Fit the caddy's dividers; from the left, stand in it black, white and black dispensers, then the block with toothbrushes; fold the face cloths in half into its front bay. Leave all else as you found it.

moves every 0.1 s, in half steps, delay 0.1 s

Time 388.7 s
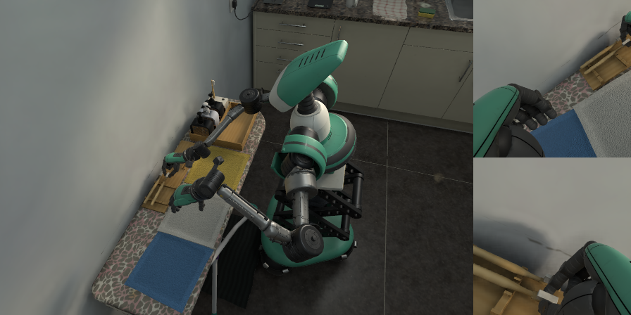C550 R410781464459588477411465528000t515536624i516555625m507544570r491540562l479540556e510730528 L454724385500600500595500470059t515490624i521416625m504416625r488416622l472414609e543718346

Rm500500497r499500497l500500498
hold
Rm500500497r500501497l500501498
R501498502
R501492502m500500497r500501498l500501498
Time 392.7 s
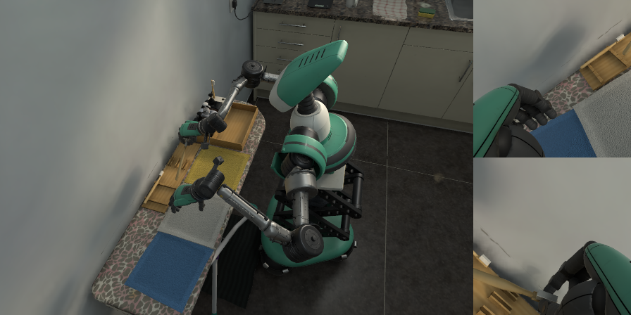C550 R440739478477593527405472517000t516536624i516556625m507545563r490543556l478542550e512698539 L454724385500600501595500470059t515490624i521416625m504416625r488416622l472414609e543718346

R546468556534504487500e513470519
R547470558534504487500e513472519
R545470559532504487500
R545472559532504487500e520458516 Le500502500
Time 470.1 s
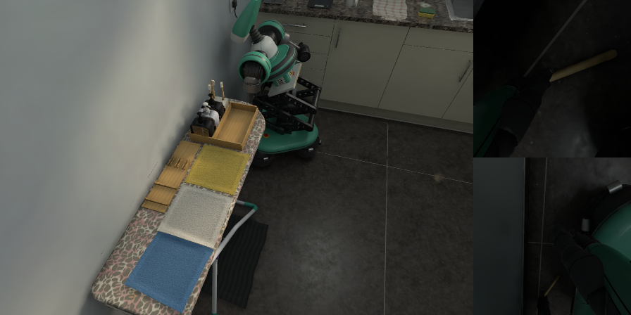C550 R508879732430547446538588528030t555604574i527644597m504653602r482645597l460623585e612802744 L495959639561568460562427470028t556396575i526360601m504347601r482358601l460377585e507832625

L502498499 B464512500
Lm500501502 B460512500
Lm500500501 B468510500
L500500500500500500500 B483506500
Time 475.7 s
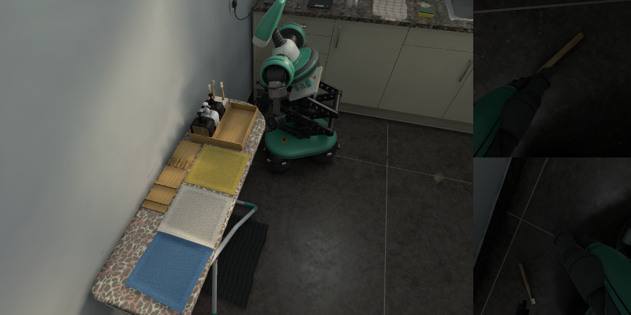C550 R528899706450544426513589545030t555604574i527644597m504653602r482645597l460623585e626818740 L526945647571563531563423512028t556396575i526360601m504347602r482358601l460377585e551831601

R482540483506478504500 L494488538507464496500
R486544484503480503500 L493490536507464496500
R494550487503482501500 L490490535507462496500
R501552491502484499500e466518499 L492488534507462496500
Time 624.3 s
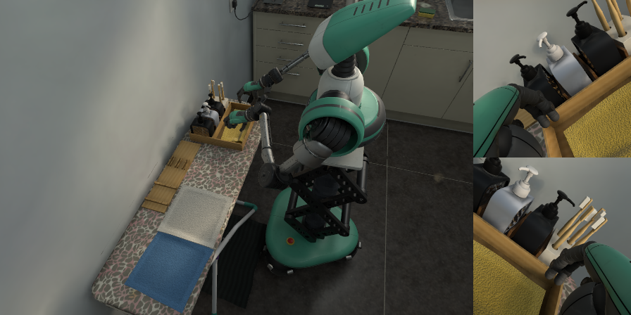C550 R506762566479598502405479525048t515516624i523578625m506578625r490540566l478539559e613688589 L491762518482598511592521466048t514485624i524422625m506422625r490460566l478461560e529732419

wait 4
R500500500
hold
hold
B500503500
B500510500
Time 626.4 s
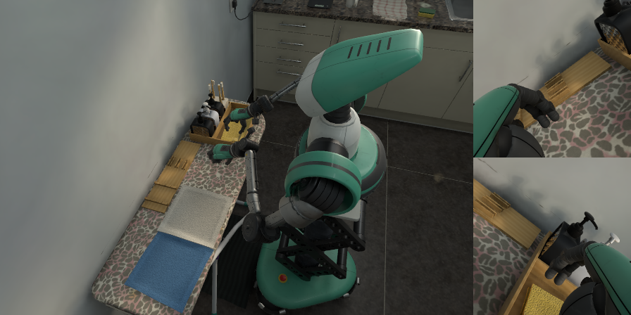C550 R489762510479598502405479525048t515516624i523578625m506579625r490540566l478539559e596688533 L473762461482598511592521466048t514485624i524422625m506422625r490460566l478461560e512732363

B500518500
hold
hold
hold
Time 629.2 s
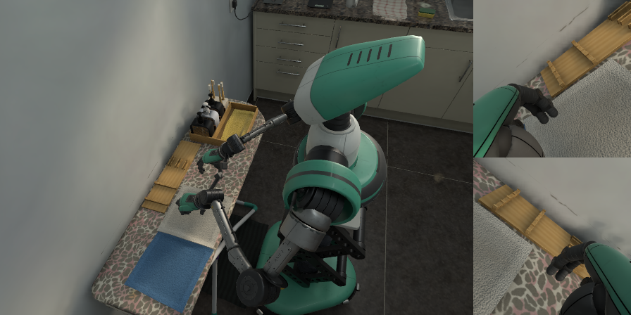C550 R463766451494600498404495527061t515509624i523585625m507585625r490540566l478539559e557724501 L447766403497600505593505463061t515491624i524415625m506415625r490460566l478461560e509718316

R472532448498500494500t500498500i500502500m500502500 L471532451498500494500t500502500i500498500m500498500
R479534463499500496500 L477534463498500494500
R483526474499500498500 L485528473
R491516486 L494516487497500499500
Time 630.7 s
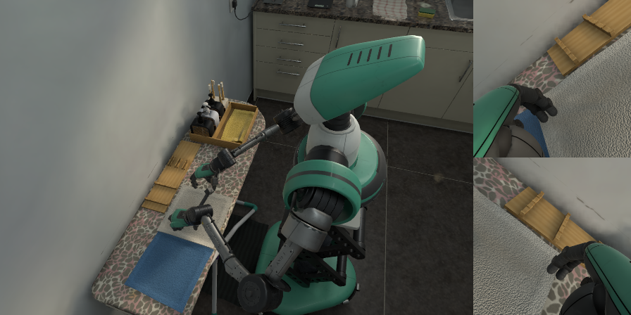C550 R457774439498600496404499527065t515507624i523587625m507587625r490540566l478539559e548727489 L441774393501600504593500463065t515493624i524413625m506413625r490460566l478461560e510714311

R500508500 L500508500
R500518500 L500518500
R502528499 L503528501
R500534500 L500532500
R500534500 L500534500
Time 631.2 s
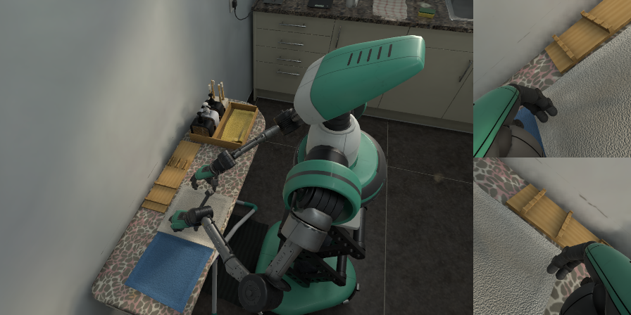C550 R457777439498600496404499527065t515507624i523587625m507587625r490540566l478539559e548728488 L442777393501600504593500463065t515493624i524413625m506413625r490460566l478461560e510716312

R500532500 L500532500
R500524500 L500526500
R500518500 L499518498
R500512500 L500512500
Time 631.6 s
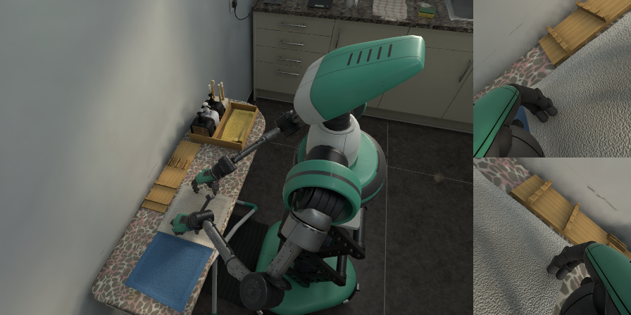C550 R457784439498600496404499527065t515507624i523587625m507587625r490540566l478539559e549729487 L441784393501600504593500463065t515493624i524413625m506413625r490460566l478461560e511718313

R500510500 L502510499
R500506500
hold
Rt501500500
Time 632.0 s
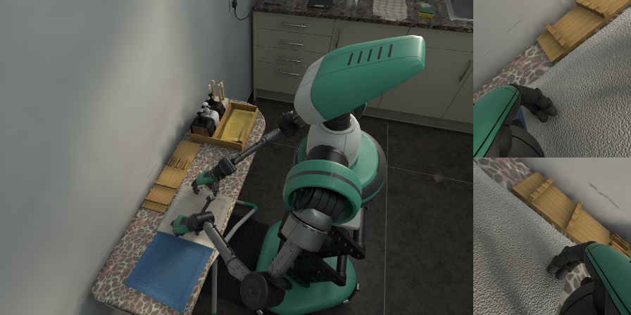C550 R457786439498600496404499527066t515506624i523587625m507587625r490540566l478539559e549729486 L441785393501600504593501463066t515493624i524413625m506413625r490460566l478461560e511718314

L501504502t500501500
Lt500499500i500502500m500502500
Rt501509500i500496500m500496500r500500499 Lt501493500i500504500m500503500l501500499
Rt501517499i500492500m500492499r500500497l501501498 Lt501487500i500506500m500505500r500500497l501500497
Rt501523498i500489500m499489499 Lt501483499i499508500m500508499
Rt501520497i499489499m499489498r500500497l501501497 Lt501484498i499508500m500509499r500500497
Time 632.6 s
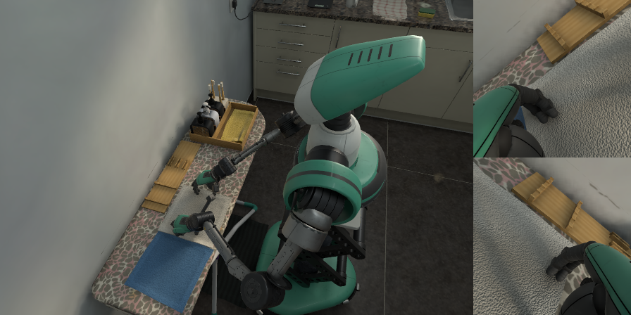C550 R457786439498600496404499527052t515515624i523582625m507582625r490540564l479539558e549729486 L441785393501600504593501463056t515487624i524417625m506415625r490460564l479461558e511719314

Rt501510498i500492499m500492499r500500497 Li500508500m500508500r500500497l500500498
Rt500503500m500495500l500500498 Lt500494499m500505500
Rt500496501i500499500m500499501r500500499l501500500 Lt500501501i500502500m500502501r500500499
Rt499489502i500505501m500504501r500500502l500500502 Lt499508501i500497500m500498500r500500502l500500502
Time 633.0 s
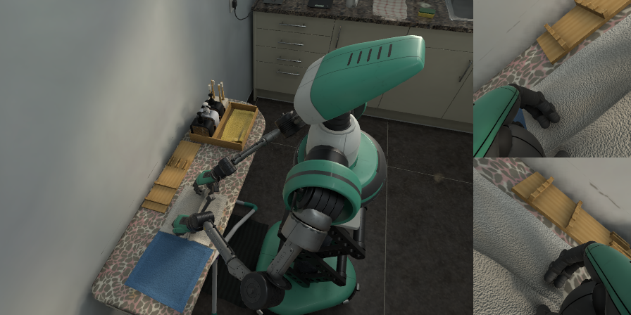C550 R457786439498600496404499527029t516529622i523573625m506573624r490540561l479540555e549729486 L441785393501600504593501463036t516475623i524425625m506423624r490460561l479461555e511719314

Rt499485502i500508501m500507501r500500504l500500503 Lt499512502i500495501m500496501l500500502
Rt499485501m500508501r500500504 Lt499512501i500495500r500500502
Rt499488501i501506500m500507501l500500502 Lt500510501i500495500m500496501r500500502l500500502
Rt500490500 Lt500508500r500500502
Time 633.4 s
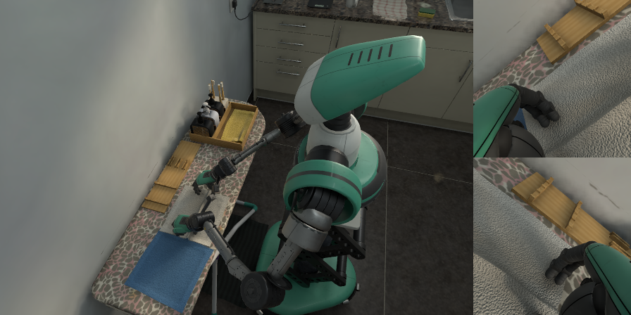C550 R457786439498600496404499527048t515516624i523580626m506579625r490540565l479540558e549729486 L441785393501600504593501463048t515484624i523421625m506421625r490460563l478461557e511719314

Rt500492500r500500501l500499501 Lt500507500m500496501r500500502
Rt500499500i500498500m500499501 Lt500501500i500502500m500500501
Rt500509500i500497500m500497500 Lt501492500i500503500m500502500
Rt501519498i499492499m500493499r500500497l500500498 Lt501483498i500507500m500506499r500499498l501500498
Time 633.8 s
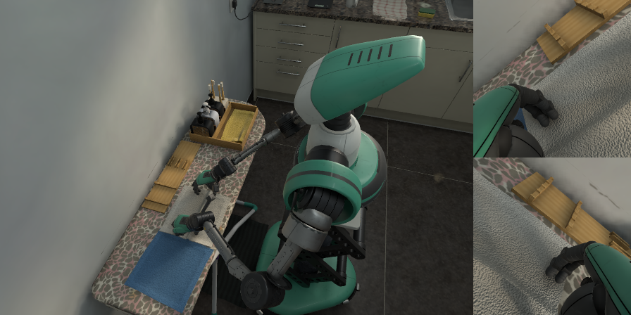C550 R457786439498600496404499527054t515512624i524581625m506581625r490540566l479539560e549729486 L441785393501600504593501463052t515487624i523420625m506420625r490460566l478461559e511719314

Rt502527496i499489499m500489498l501500497 Lt502475496i499510499m500510498r500500497
Rt502523495i499489499m500489498r500500497 Lt502477495i499511498m500511497l501500497
Rt501513497i500492499m500492498r500500497l501501497 Lt501488498m500509499r500500497
Rt500503500m500495500l500500498 Lt500497500i500505500m500505500l500500498
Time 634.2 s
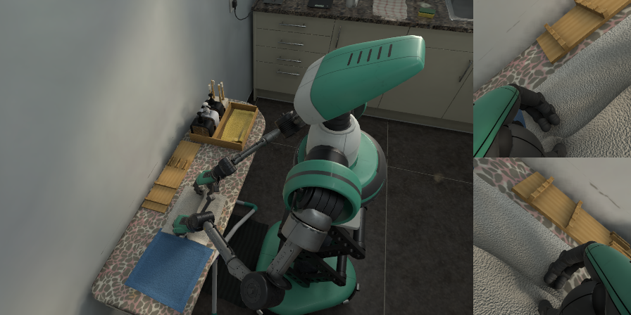C550 R457786439498600496404499527016t517538620i523569624m506569623r490540562l479539556e549730486 L441786393501600504593500463018t517464621i523429624m506431623r490460562l479461556e511719314

R502500499t499495502i500499500m500499501r500500499l500500499 Lt499504501i500502500m500500501r500500499l501500500
Rt499487504i500504501m500504502r500500502l500500502 Lt499511503i501498501m500496502r500500502l500500502
Rt498483503i500506501m500506501r499501504l500499503 Lt498515503i501496501m500494502r500499504
Rt499484502i501506501m500506501 Lt499514503m500494502
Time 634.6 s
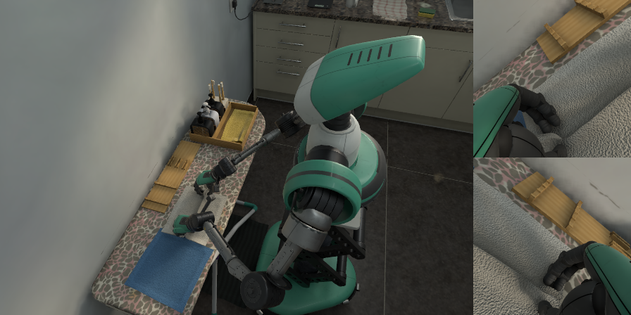C550 R457786439498600496404499527023t516531623i523570625m506569624r491540562l479539556e550730486 L441786393501600504593501463025t516470623i523429625m506431624r490460563l479461557e511719314

Rt499487501i501505501m500505501r500500502l500500502 Lt499512501i501496500m500494501r500500502l500500502
Rt499490501m500504501r500500502 Lt500509500i500497500m500495501r500501502
Rt500492501m500503501 Lt500508500i500497500m500495501
Rt500499501i500498500m500499501l500500501 Lt500501501i500501501m500500501l500500501
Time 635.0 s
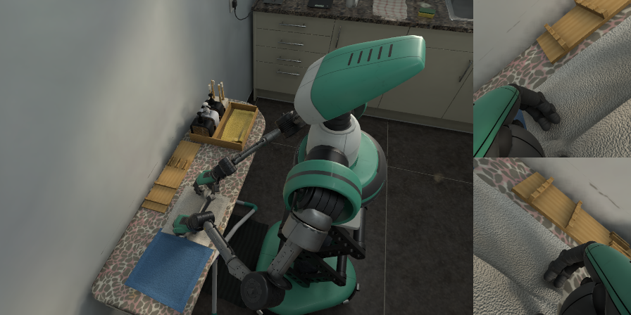C550 R457786439498600496404499527042t515518624i524575626m506575625r490540566l479539559e550729486 L442785393501600504593500463041t515482624i524426625m506426625r490460566l479461559e511719314

Rt501509499i499496499m500497499r500500499l501500500 Lt500492500i500502500m500502500r500500499
Rt501519496i499492498m500493498r500500497l501500498 Lt501482497i499507499m500506498r500500497l500500498
Rt502526494i499489498m499489497 Lt502474494i499511498m500511497
Ri499490499r500500497l501500497 Lt502479494i499510498m500510497r500500497l501500497
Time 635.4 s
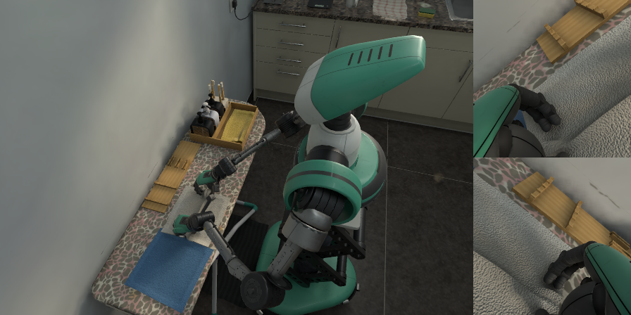C550 R457786439498600496404499527026t516529623i523569624m506570624r490540564l479539558e550729486 L442785393501600504593500463027t515472623i523430625m506430624r490460565l479461558e511719314

Rt501512497i499492499m500493499r500500497 Lt501487496i499508498m500508498r500500497l501499498
Rt500505499m500495499l501500497 Lt500497500i500505499m500504500r500500497l501499498
Rt500501500i500496499m500497500r500500497 Lt499501501m500502501r500500497l500500498
Rt500501500m500497500l500500498 Lt500500501i500504500m500502501r500500497l500500498
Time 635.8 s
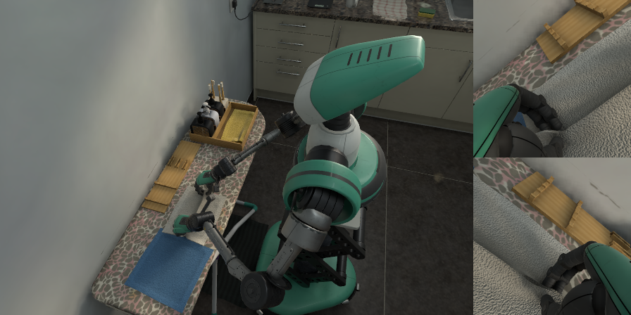C550 R457786439498600496404499527007t517541620i523563624m506563623r490540561l480539555e550730486 L441786393501600504593500463007t516459620i523436624m506438623r491460561l479460555e511719314

Rt500500501i500497500r500501497l500500498 Lt500497499i500505499m500504499l500500498
Rt500502500i500496500l500501498 Lt500495499i499506499m499505499r500499498l500499498
Rt500510497i499492498m500493498r500501498 Lt501491497i499508498m499506498l500499498
Rt501511496i499491498m500492498r500501498l500501499 Lt501490497i499508498m499506498r499499498
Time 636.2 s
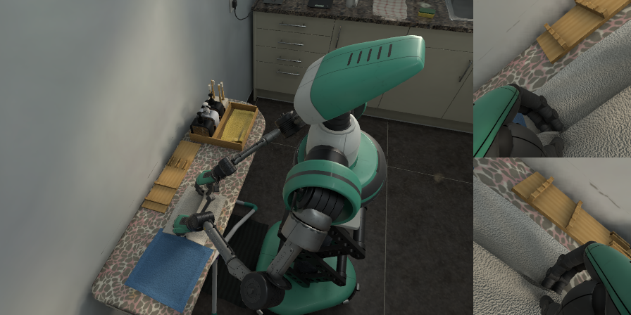C550 R457786439498600496404499527006t517541621i523561625m506562623r490541558l479540552e550730486 L441786393501600504593500463005t516458621i523437624m506440623r491460558l479459552e511719314

Rt501512495i499491497l500501499 Lt501489496i499509498m500507498l500499498
Rt501512495i499491497m499493497r499501499 Lt501489496r499499499
Rt501513495i499491497m499492497r499501499l500501499 Lt501489495i499510497m500507497r500498499
Lt501488495m500508497
Ri499490497r500501499 Lt501487495i499510497
Rt501514495
Rm500492497
Ri499490497 Li498510497m499508497
Rm500491496
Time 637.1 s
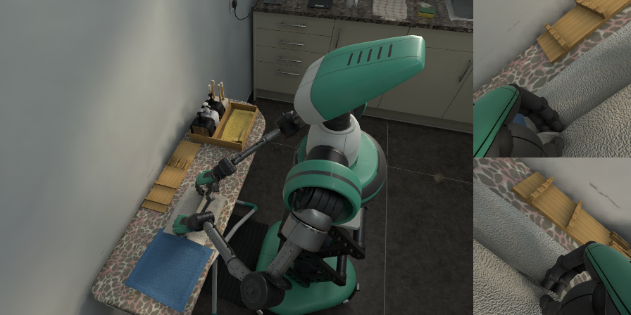C550 R457786439498600496404499527004t517541622i523560625m507560624r490543556l478541551e550729486 L441785393501600504593501463003t516458622i523439625m506441624r490458556l478458551e511719314

Rt500514494i498489496 Lt501486495
Rt500515494
Li499511496m500509496
Lt501486494
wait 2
R500494500 L500494500
R500484500e494494508 L502484499
R500472500 L500472500
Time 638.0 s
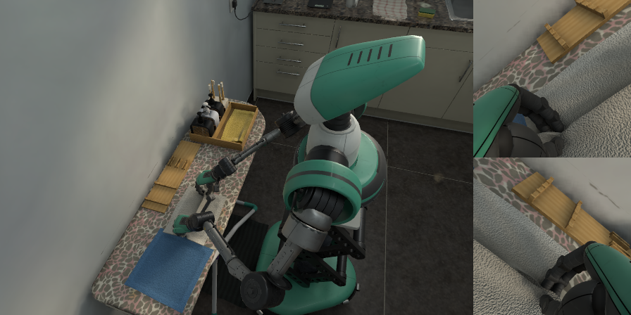C550 R457785439498600496404499527004t517541622i523560625m507560624r490543556l478541551e550729486 L442785393501600504593500463002t517458622i524439625m507441624r490458556l478458551e511718314

R501462502 L500462500e490482489
R501456502 L500456500
R500454500 L500454500
R500454500 L500454500
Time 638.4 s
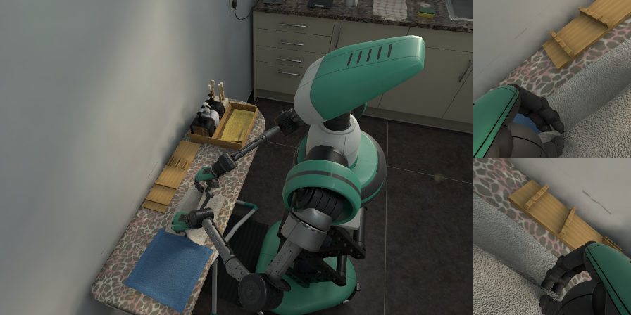C550 R457779439498600496404499527004t517541622i523560625m507560624r490543556l478541551e549728488 L442778393501600504593500463002t517458622i524440625m507441624r490458556l478458551e510715311

R500454500 L500454500
R500454500 L500452500
R500452500 L500452500
R501452502 L501454502
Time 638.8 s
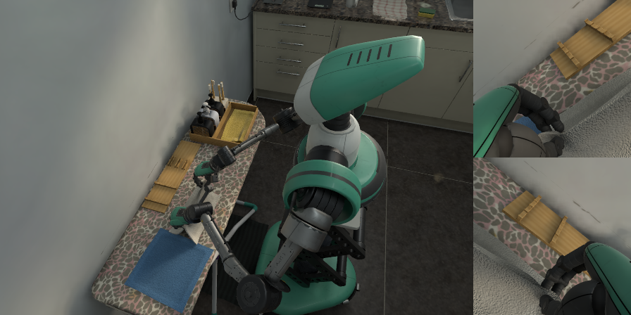C550 R457768439498600496404499527004t517541622i523560625m507560624r490543556l478541551e547726490 L441767393501600504593500464002t517458622i524440625m507441624r490458556l478458551e508712309

R501454502501500502500e490486509 L501454504501500502500
R501454504502500506500 L501454504502500506500
R502454506503500509500 L501454504503500509500
R504456507503500509500 L503454503503500509500
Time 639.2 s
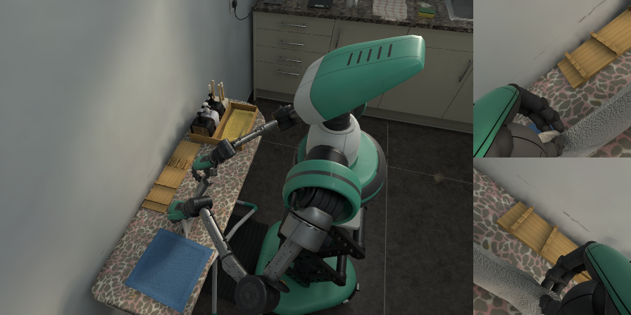C550 R457759440496600497404497527004t517541622i523560625m507560624r490543556l478541551e546724491 L442759393499600504593502464002t517457622i524440625m507441624r490458556l478458551e508710308

R504454507503500509500 L504454505503500509500
R502456506503500509500 L502456506503500509500t501486494
R502460506503500509500 L502462506505500509500
R502470506503500508500 L501468504504500507500m499510496
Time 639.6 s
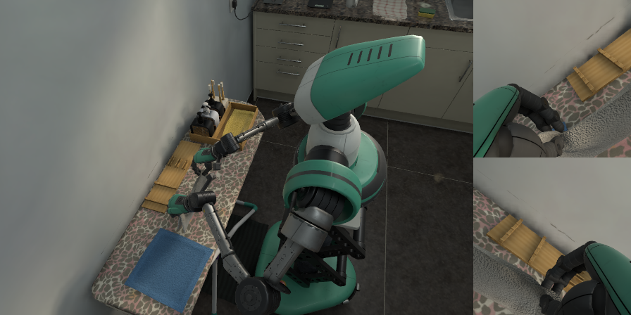C550 R458750441489599499404490527004t517542622i523560625m507560624r490543556l478541551e546723494 L442750395492599507593510464002t517457622i524440625m507441625r490458556l478458551e508708306

R501478504 L501478504
R501488502501500502500 L501486502501502502500
hold
Lt501485494
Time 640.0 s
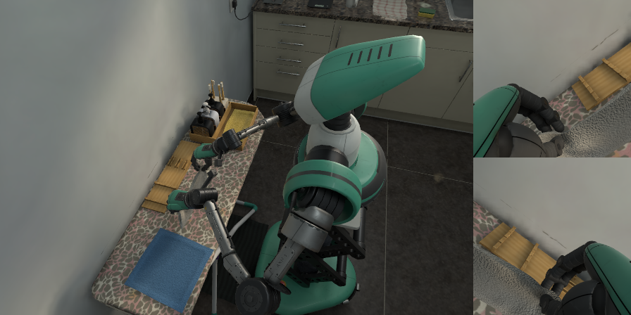C550 R457745442485599500405486527004t517542622i523561625m507560624r490543556l478541551e546722495 L442744395489599509592514464002t517457622i524440625m507441625r490458556l478458551e508707306

hold
hold
hold
hold
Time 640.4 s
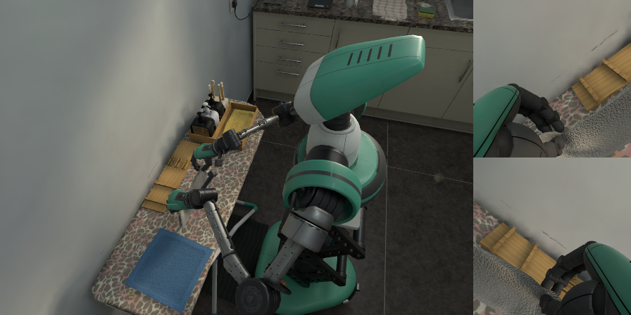C550 R458745442485599500405486527004t517542622i523561625m507560624r490543556l478541551e546722495 L442744395489599509592514463002t517457622i524440625m507441625r490458556l478458551e508707305

L499502498
hold
hold
hold
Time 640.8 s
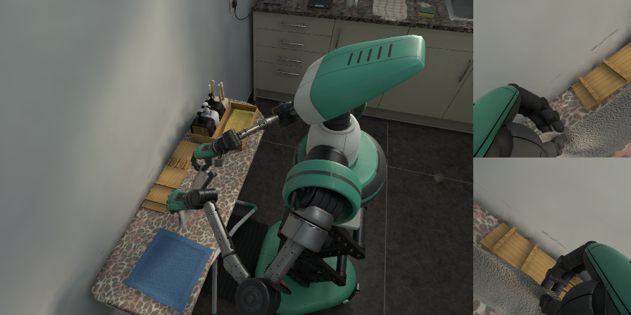C550 R458745442485599500405486527004t517542622i523561625m507560624r490543556l478541551e546722495 L442745395489599509592514463002t517457622i524440625m507441625r490458556l478458551e508707305

hold
hold
hold
hold
